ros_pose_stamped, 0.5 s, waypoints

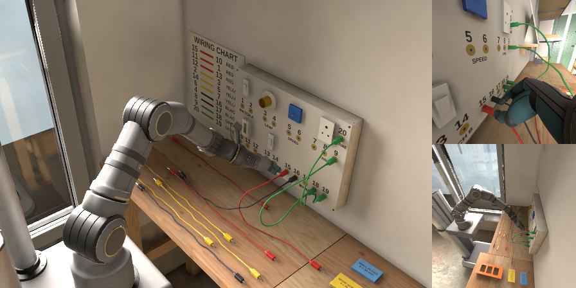R 634 40 157, 73 0 -68, 9 -99 10, 6, tips 12 27 103, 13 53 105, 5 37 54. Base. Camera -183 -690 993, 52 64 -57, 77 -63 0
pose: {position: {x: 0.6338, y: 0.0403, z: 0.1571}, orientation: {x: 0.914, y: 0.063, z: 0.399, w: 0.028}}
gripper: {position: 0.0055}
thumb: {thumb_x: 0.0120, thumb_y: 0.0267, thumb_z: 0.1032}
index: {index_x: 0.0131, index_y: 0.0526, index_z: 0.1048}
middle: {middle_x: 0.0053, middle_y: 0.0370, middle_z: 0.0536}
base: {forward: 0.0000, left: 0.0000, turn_left: 0.000}

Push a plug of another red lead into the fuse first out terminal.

pose: {position: {x: 0.6148, y: 0.0652, z: 0.1402}, orientation: {x: 0.927, y: 0.264, z: 0.241, w: 0.115}}
gripper: {position: 0.0090}
thumb: {thumb_x: 0.0128, thumb_y: 0.0236, thumb_z: 0.1041}
index: {index_x: 0.0132, index_y: 0.0544, index_z: 0.1046}
middle: {middle_x: 0.0053, middle_y: 0.0357, middle_z: 0.0607}
